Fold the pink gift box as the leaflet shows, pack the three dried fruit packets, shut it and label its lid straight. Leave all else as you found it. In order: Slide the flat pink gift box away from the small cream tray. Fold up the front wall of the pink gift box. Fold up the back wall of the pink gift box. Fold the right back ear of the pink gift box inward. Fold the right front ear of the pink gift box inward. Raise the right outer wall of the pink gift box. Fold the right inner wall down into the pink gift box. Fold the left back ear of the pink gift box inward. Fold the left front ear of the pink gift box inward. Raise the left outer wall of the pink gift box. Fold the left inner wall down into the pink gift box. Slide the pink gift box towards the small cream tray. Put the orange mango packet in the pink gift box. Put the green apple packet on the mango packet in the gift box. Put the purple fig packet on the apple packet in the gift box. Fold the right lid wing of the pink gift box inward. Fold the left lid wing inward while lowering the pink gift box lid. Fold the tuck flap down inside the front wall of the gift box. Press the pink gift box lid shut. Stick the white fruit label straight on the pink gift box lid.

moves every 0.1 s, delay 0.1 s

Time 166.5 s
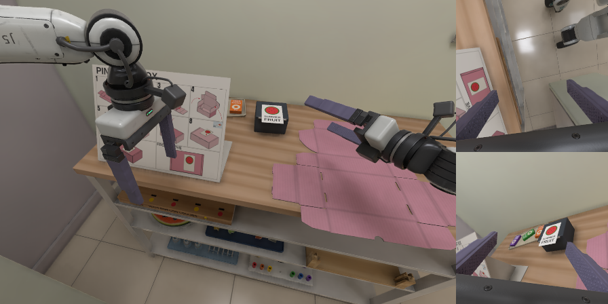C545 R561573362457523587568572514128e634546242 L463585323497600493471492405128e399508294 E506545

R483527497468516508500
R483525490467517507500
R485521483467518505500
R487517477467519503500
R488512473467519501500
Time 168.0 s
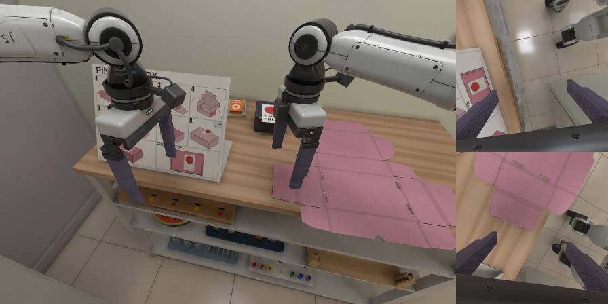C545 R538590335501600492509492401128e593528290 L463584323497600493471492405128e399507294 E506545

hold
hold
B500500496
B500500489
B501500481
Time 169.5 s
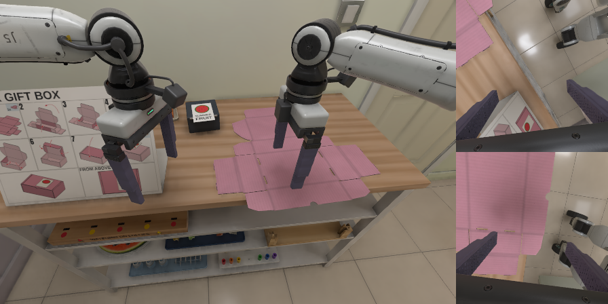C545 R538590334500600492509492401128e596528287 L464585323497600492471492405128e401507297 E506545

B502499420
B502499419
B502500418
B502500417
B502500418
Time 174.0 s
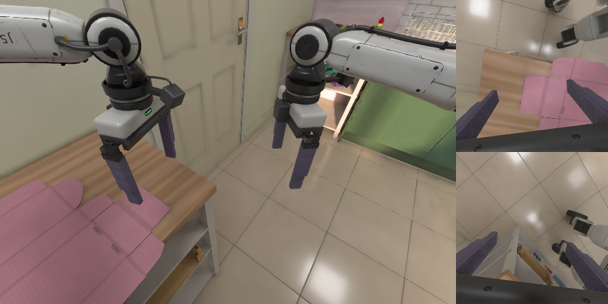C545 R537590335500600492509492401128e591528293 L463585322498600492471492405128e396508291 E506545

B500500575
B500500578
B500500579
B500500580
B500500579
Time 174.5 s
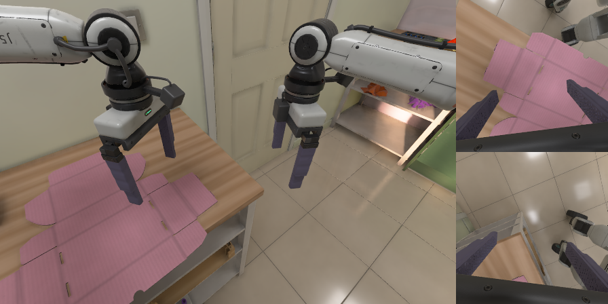C545 R537590335501600492509492401128e593528290 L463585322498600492471492404128e398508293 E506545

B500500577
B500500574
R500500500 B500500570
B500500565
B500500558
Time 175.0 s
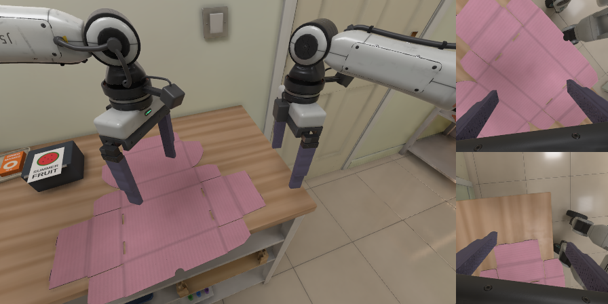C545 R537590335501600492509492401128e591528292 L463585322498600493471492404128e396508291 E506545

B500500551
B500500543
R501500500 B500500534
L501500500 B500500524
B500500515
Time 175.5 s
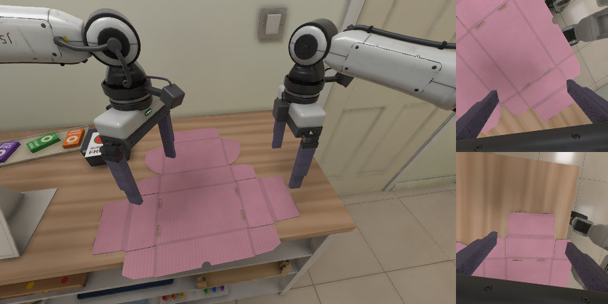C545 R537590335501600492509492401128e593528291 L463585322498600492471492404128e398508293 E506545

R501500499 L502500501500501500500
hold
R501500500
hold
L499500500
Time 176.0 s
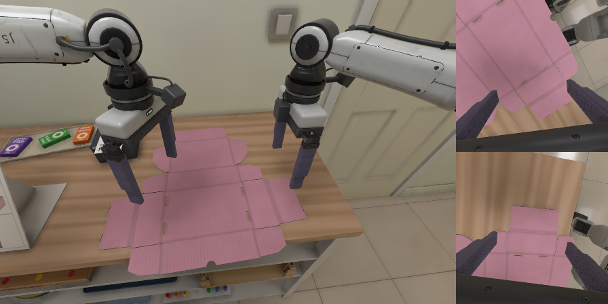C545 R538590335500600492509492401128e593528290 L463585323498600493471492405128e399508294 E506545

hold
hold
L498501500500499500500
L487504497500494500500
L474507494500487500500
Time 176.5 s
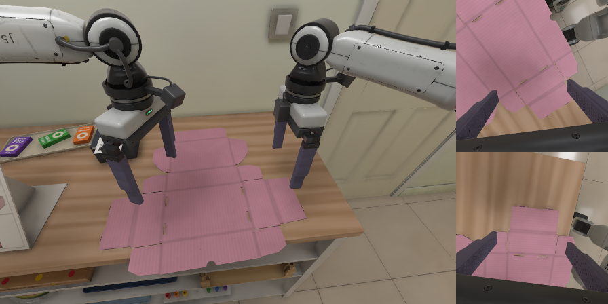C545 R538590335500600492509492401128e593528290 L462585322498600492472492404128e396508292 E506545

L461510492500481500500
L453513490500477500500
L456512490500478500500
L465509492500483500500
L480505496500491501500
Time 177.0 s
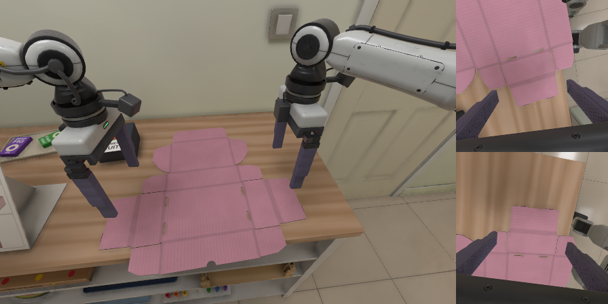C545 R538590335500600492509492401128e594528290 L441591318501600493508492401128e379516277 E506545

L493502499499497501500e498497496
Le502495501
hold
R500502500500500500472 L500503500
R499516502500499500500 L499516501
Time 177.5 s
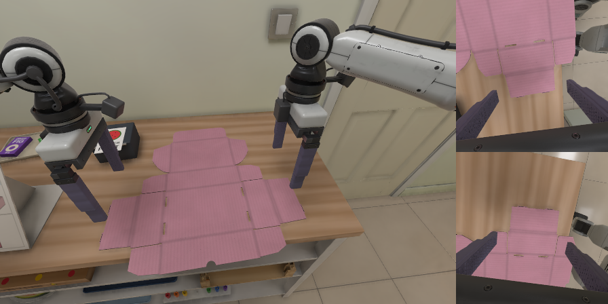C545 R538590335500600492509492401128e594528290 L438592318501600492513492401128e379516277 E506545

R499533503500498500500 L499530503
R499545505500498500500 L499542505
R499549506500497500500 L498547505
R499545504e495520501 L498542503
R499537502e497514500 L499533502
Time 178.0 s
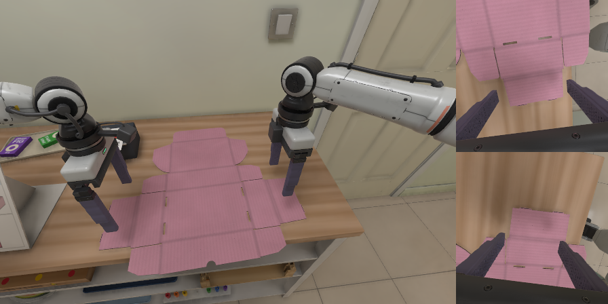C545 R537610337501600491513491401100e591539291 L437611319501600491513491401128e380522281 E506545

R500527501501499500500 L500524501
R500518499 L502517500
R502509497 L509509498e504506506
R507503496 L516503497e507505509
R513501497 L521501498
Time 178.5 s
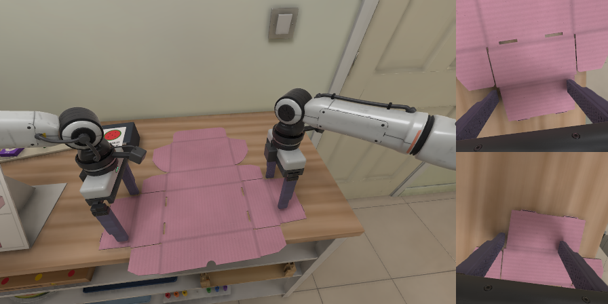C545 R538621336501600493514493401100e592542291 L439621319501600492514492401128e383526284 E506545

R518500500 L523500500
R522500502 L525500501
R524500502 L525500502
R525500502 L527500502
R525500502 L528500502
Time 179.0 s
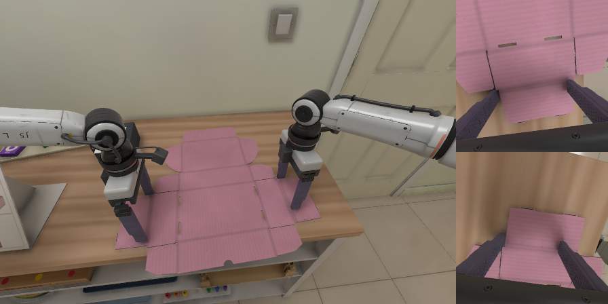C545 R548621336501600493514493401100e600542287 L451621320501600492514492401128e391526292 E506545

R526500502 L528500502
R526500501 L528500502
R525500502 L528500502
R523501502 L526500502e520498513
R521500502 L524501502e518497511
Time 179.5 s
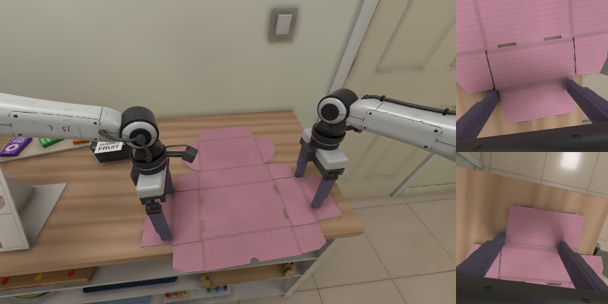C545 R562621337501600492514492401100e606542282 L466621320500600492514492401128e402526300 E506545

R519500501 L522500502
R516501501 L519500501
R512500502 L514500502
R511498507 L503498506
R510494512 L493494510
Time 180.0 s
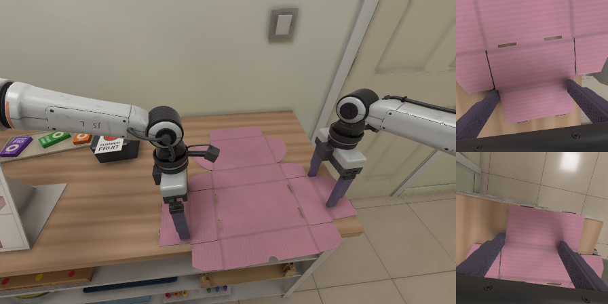C545 R571621338501600493514492401100e609542280 L474621321500600492515492401128e408526304 E506545

R507482510e497489504 L490483509
R501472503e502485499 L496474507501500498500
R490476487503500500500e512488491 L517478512502500494500
R478487470505500501500e519493485 L537488521503499489500
R471496461506500501500 L547499525504499487500
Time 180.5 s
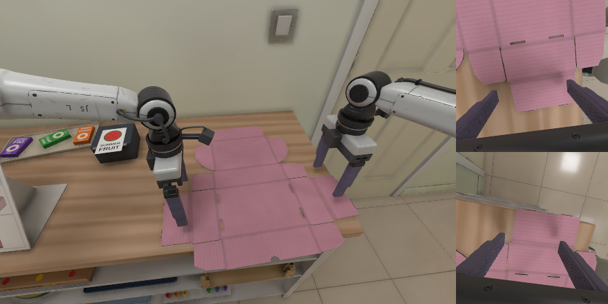C545 R571612337501600495514495401100e613537277 L478612327507600494513493401128e408524303 E506545

R468500459507500501500 L550503526505499486500
R468501458507500501500 L551505527505500485500
R468502458506500502500 L551505527505500484500e520514509
R468503459506500502500 L551505527505499484500e520516508
R469503460506500502500 L549506527505499485500
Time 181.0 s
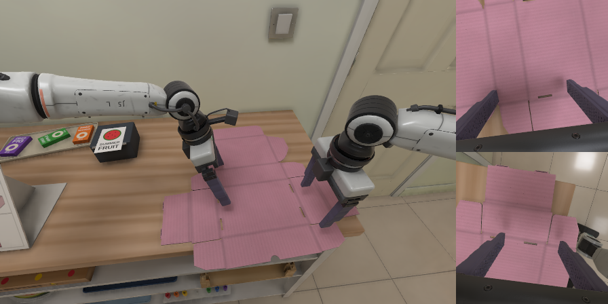C545 R553611315499600509514509401100e619537271 L505613341534594501513497401128e418531308 E506545

R473502465505500501500 L541510522505499488500
R478501472504500501500 L532513517504499490500
R487501484 L518516510
L505517504
L500511501501500499500
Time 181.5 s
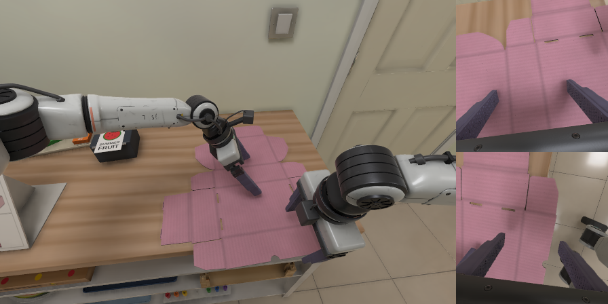C545 R542611301498598518514518403100e617539273 L522619350549587506514499401128e426541310 E506545

L499506499
R500500501500500500500
hold
R500502501
R500513502
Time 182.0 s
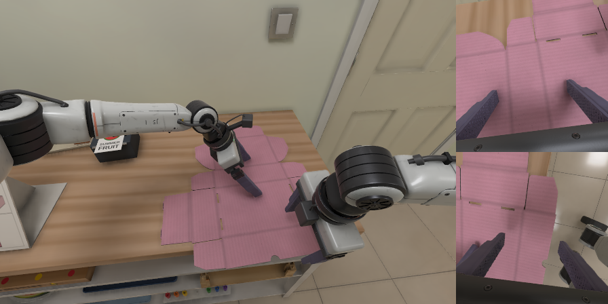C545 R542612302498598517514518403100e617539273 L522620350550586507514500401128e425541310 E506545

R499524503e496509502
R498525507e495510503
R497520510e494508504
R498510512
R498499513
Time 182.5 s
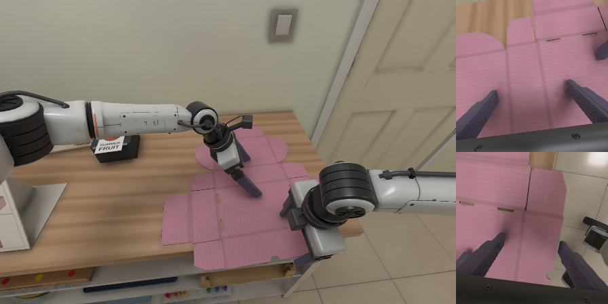C545 R541623305498599517514517402100e615544275 L522620350550586507514500401128e425542310 E506545

R499488511
R498479512
R497472516
R496469522 L500506498
R494472533501501501500
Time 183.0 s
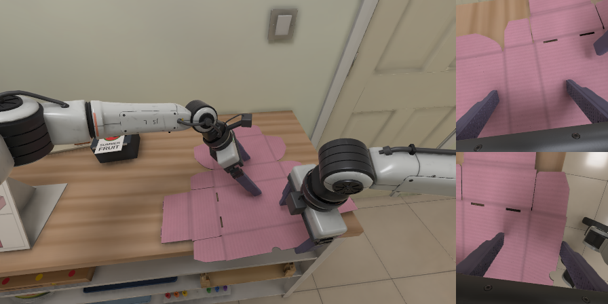C545 R541613310498599516515516402102e613539277 L522620351550586507514500401127e425542310 E506545

R492480542500501501500
R492492545498501500500
R494504541497500500500
R496511533498500500500
R498513523499501500500
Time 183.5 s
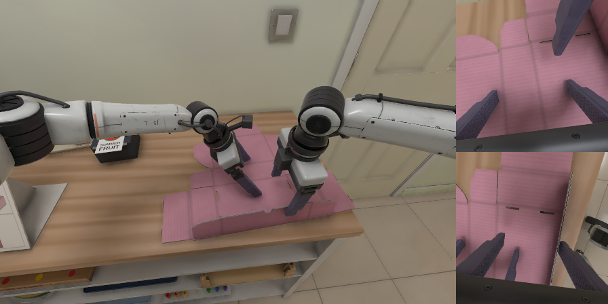C545 R537610330498600510515510402101e603538285 L522620351550586507514500401128e426542310 E506545

R500505505499501499500e497498502
R503496488499500499500
R504497476498500499500
R505505470496500499500
R506514469496500500500
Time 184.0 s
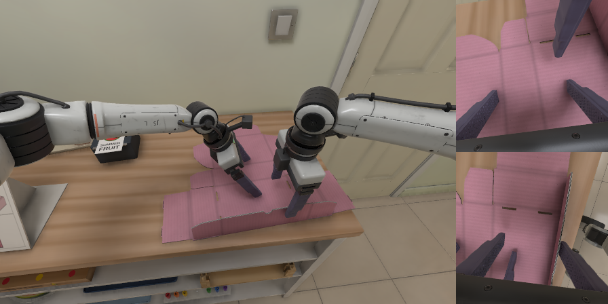C545 R538611323500600504514504401100e605538284 L522621351550586507514500401128e426542310 E506545

R505518470497500500500
R504517474497500500500
R503515479
R502509489
hold
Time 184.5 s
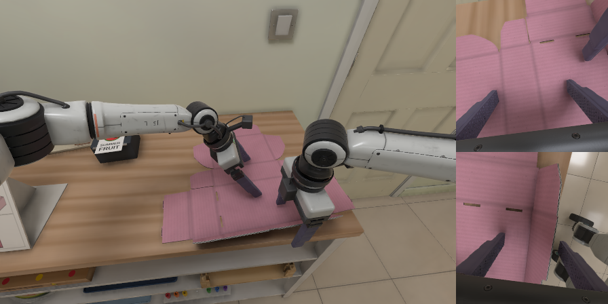C545 R540619311500600501514501401100e609542281 L522620351550586507514500401128e426542310 E506545

R500500500499500500500
hold
R500500501500500500460
R501500503500499500460
R501500505500499500460
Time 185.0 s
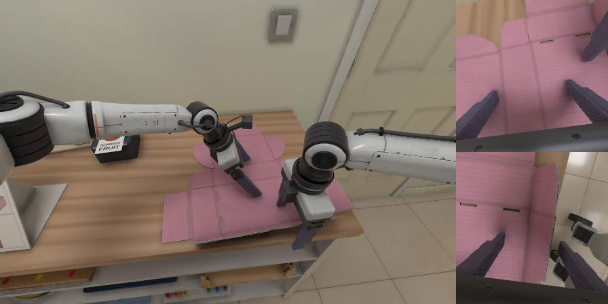C545 R540619311500600500514500401100e609543280 L522621351550586507514500401128e426542310 E506545

R500500506500498500500
R500500505 L498504499
R500501503500499500460 L492496499500499501500
R500501502500500500460 L484489502500497501500
R500500500500500500460 L474488512
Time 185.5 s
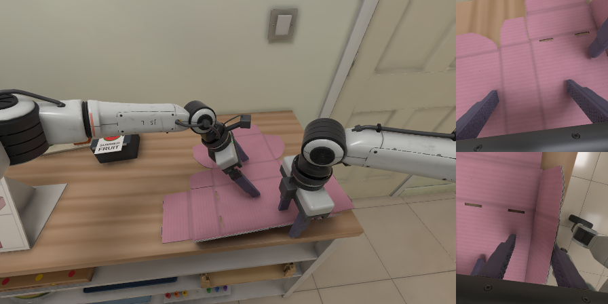C545 R540619313500600500517500401060e608542281 L518618351549587508516500401128e422540309 E506545

R500500500500500500460 L466494521
R500500501500500500460 L462499526
R500501501500500500473 L462501526
L468505522
L476508517
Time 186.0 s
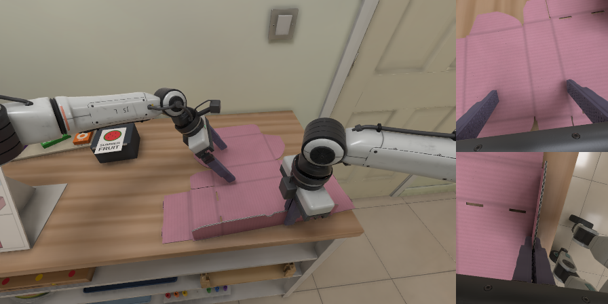C545 R540619313499600500517500401003e608542281 L501617362549586508516500401128e415541307 E506545

L487507510
hold
L500500500
hold
L500501501
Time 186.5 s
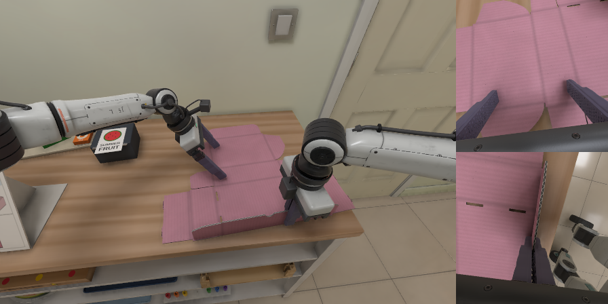C545 R540619313499600500517501401003e608542281 L496619366549587508516500401128e414543306 E506545

L500506501
R501498500498500499500 L501511500
R500486502494500498500 L500509500
R500471505488500497500e486484512
R499461511486500497500e477479517
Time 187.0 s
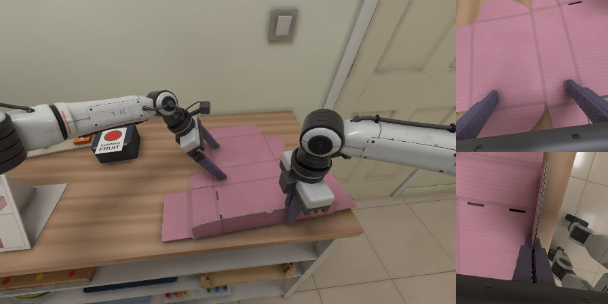C545 R540612314501600491517491402003e605539284 L497620366550586508516500401128e415544306 E506545

R497456517487500497500
R496456524491501498500
R495459530495501499500
R494464537
R493470541502500500500
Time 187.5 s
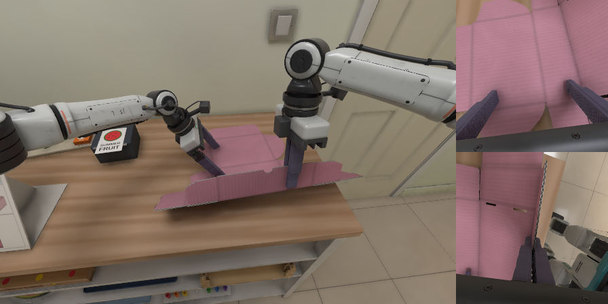C545 R538592325504597474517474405003e593531291 L497620366550586508517499401128e415544306 E506545

R493478541
R494485535503501500500 L500508499
R498496513
R503506488e518499496
R506515473500501500500
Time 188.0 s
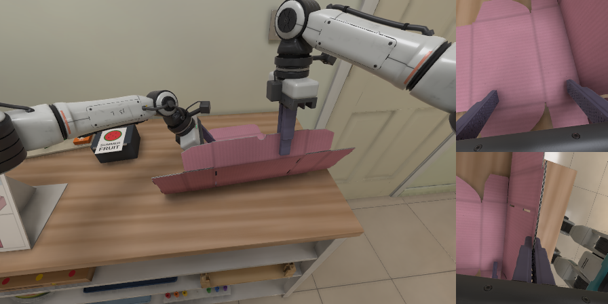C545 R536584337504597477517477404003e582526295 L497620366550586508517500401128e415544306 E506545

R506520468498501499500
R506522469497500499500
R505522472 L499506499
R503515481 L494498498499500499500
R502507491 L486489497497500497500
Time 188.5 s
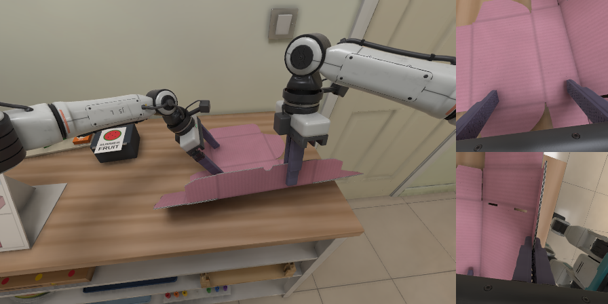C545 R539594322504597476517476404003e594531290 L495620366550586507517499401128e413544306 E506545

R501504496 L476484495495499493500
R501504496 L469486493492498489500
R501505496 L466490492490498487500
R501506496499500500500 L467490493489499486500
R501506496 L467490493489499487500
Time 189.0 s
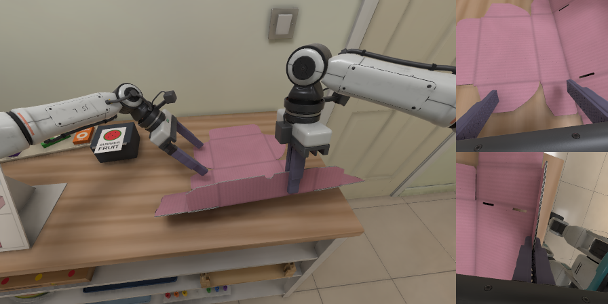C545 R539596320504597475517474405003e595532290 L480612363566575497517480404128e402548299 E506545

R501508495 L469491493490498487500
R502518490499500501500 L481494496495498490500
R504528486499500503500e513513493 L494499499499499494500
R504531488498500505500e515515491 L502501500500499495500
R503529492496500506500e510516493 L502502500501498495500
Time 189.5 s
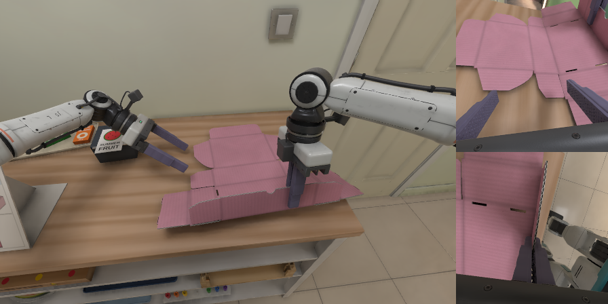C545 R541607315500596473517474405003e600538287 L471610361578562492515469406128e398552296 E506545

R501525494496500506500 L500502501501498495500
R501521496497500505500 L500501501501499496500
R500513497498500504500 L501500500500499498500
L500500500500499499500
hold
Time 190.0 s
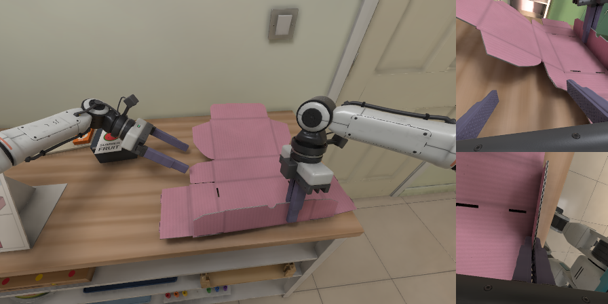C545 R541616313494595470520471406003e602544285 L472611361582558495516469406128e397554294 E506545

hold
L512500502501499497500
L524500504501498494500
R500500500 L532501505501498492500
L534501506501497492500
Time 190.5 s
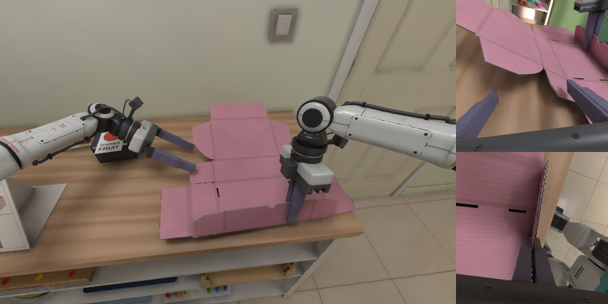C545 R541616313494595470520471406003e602544285 L480611362586551497516469406128e399558295 E506545

L533501506502497492500
R500502500499500500500 L529499505502498492500e511509503
R499506500500500494500 L518494502501498495500
R498510500502500489500 L508488498
R498508499503500492500 L506481489503501500500
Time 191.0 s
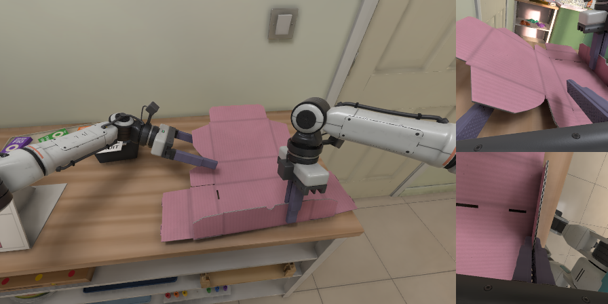C545 R541618313503596471516471406003e598543287 L493608363591542502516469406128e402560296 E506545

R499503499503500498500 L508476479506503500500
R500502499504500500500 L509479468508505499500
R500502499504500500500 L507487461508506499500
R500502499504500500500 L507497458508507499500
R500502499505500501500 L509506459508507499500
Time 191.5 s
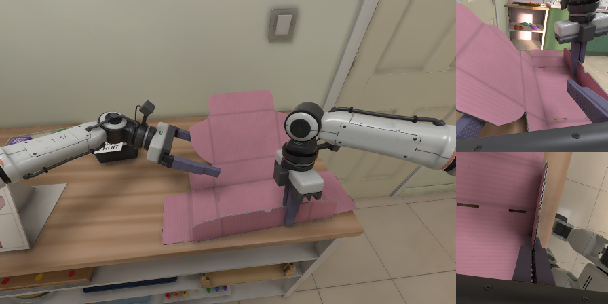C545 R540619313503597478516478404003e600543286 L496600346591541500508483402128e390557288 E506545

R500502499505500501500 L512515462508504499500
R500502499504500501500 L514521467507502500500
R500502499504500501500 L516521474505500500500
R500502499504500501500 L515517481503499500500
R500502500503500500500 L510510489
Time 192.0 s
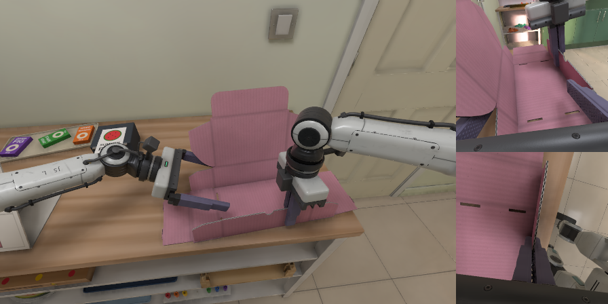C545 R541619312502599487517487402003e604542284 L503609331591540504507495400128e386562281 E506545

L505504495500501500500
hold
hold
L501501503499500500460
L500501509499499500460
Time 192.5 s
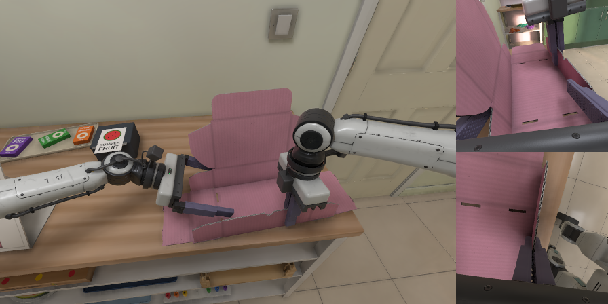C545 R541618312502599488517488402003e604542284 L504610331591540505508495400128e386562281 E506545

L500501514500498500460
L500501517501497500500e505499506
R500502500 L499502518501496500460
L499502518500496499460
L498502516500496499460
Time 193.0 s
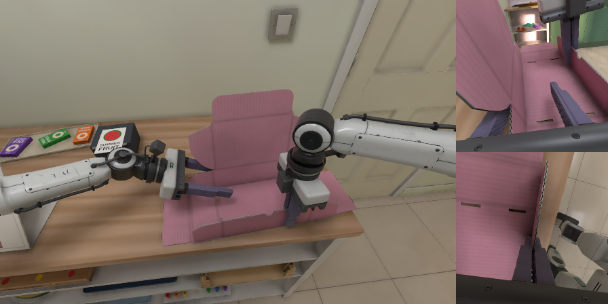C545 R540619312502599488517488402003e604542284 L504610339591539511513496401050e389563283 E506545

L498502514500497500460
L499502509500498500470
hold
hold
hold
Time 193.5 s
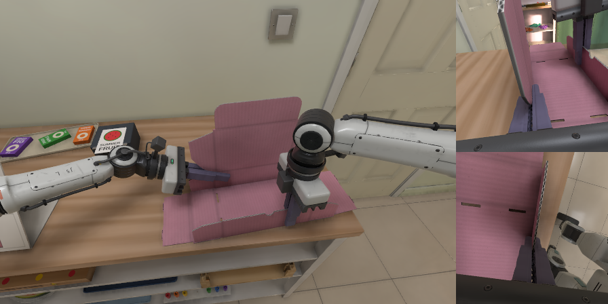C545 R541619312502599488517488402003e604543284 L503611343591539514517496402003e390564284 E506545

R500500500500500500500
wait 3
R500501501500500500540
R500501501500500500540
R500502501500501499540
R500502501500501499540
R500501500500500500540
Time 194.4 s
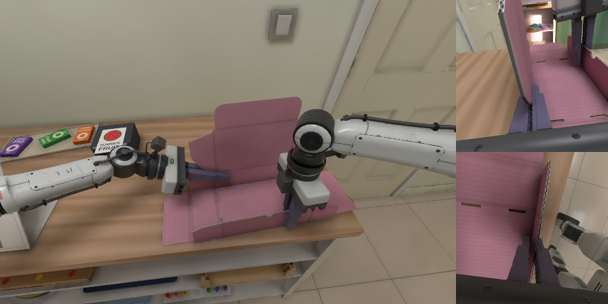C545 R541619312502599488517488402021e604543284 L503611343591539514517496402003e390564284 E506545

R501500500500500500520
hold
hold
hold
hold
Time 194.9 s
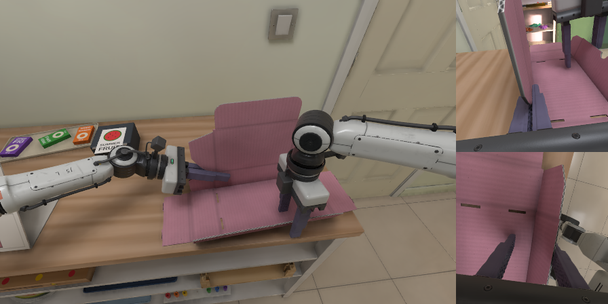C545 R541619312502599488516488402062e604543284 L503611343591539514517496402003e390564284 E506545

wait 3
R500499500
R500493500501500502500
R502478500505500505500
R506465503509500508500 L501502501502500500500
R510458508510500512500
R515464517507500514500
